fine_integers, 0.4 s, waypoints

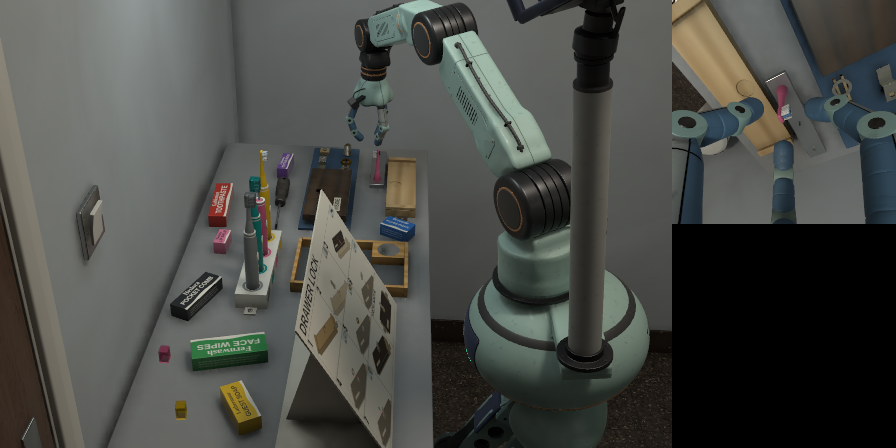R 288 -568 143, 0 2 -100, 53 -85 -2, 38, tips 0 -27 147, 23 14 147, -24 13 146. Base. Camera 224 1356 1099, 7 -84 -53, -100 -8 0
28773,-56827,14312,-29997,-8680,-47,3818,0,-2699,14693,2339,1374,14700,-2368,1330,14647,0,0,0

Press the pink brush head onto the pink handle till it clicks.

27855,-58805,13336,-30109,-8589,-20,3828,0,-2709,14692,2351,1347,14721,-2345,1361,14712,0,0,0
